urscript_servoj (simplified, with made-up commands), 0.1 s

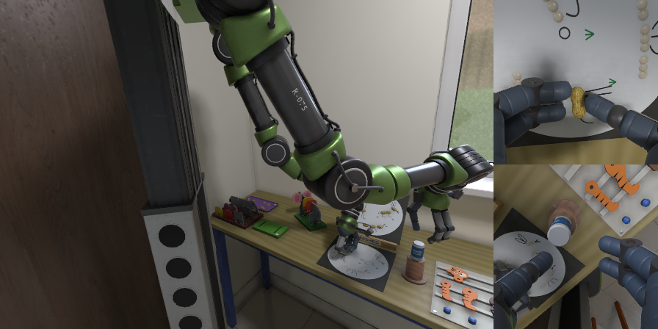R joints -10 21 71 -140 87 -83, 583 -59 962, 0 0 -100, 5 -100 0, 43, tips 0 -31 146, 12 30 147, -12 30 147. L joints -11 13 53 28 -96 40, 429 97 795, -1 -2 -100, -83 -56 2, 13, tips 0 16 130, 12 -12 130, -12 -15 131. Torso joints 809. Base. Camera 61 -604 1381, 3 96 -27, 99 -6 -9
right: servoj([-0.1801, 0.3632, 1.2380, -2.4491, 1.5114, -1.4547])
right: rq_move(167)
right: set_thumb([0.000, -0.031, 0.146])
right: set_index([0.012, 0.030, 0.147])
right: set_middle([-0.012, 0.030, 0.147])
left: servoj([-0.1937, 0.2232, 0.9216, 0.4930, -1.6762, 0.7043])
left: rq_move(229)
left: set_thumb([0.000, 0.016, 0.130])
left: set_index([0.012, -0.012, 0.130])
left: set_middle([-0.012, -0.015, 0.131])
set_torso([0.809])
set_base([0.000, 0.000, 0.0000])

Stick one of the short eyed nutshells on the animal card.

right: servoj([-0.1806, 0.3615, 1.2413, -2.4494, 1.5118, -1.4536])
right: set_middle([-0.012, 0.030, 0.146])
left: servoj([-0.1108, 0.0685, 1.2961, 0.5293, -1.8568, 0.7559])
left: rq_move(223)
left: set_thumb([0.000, 0.017, 0.129])
left: set_index([0.012, -0.015, 0.130])
set_base([0.000, 0.000, -0.0002])
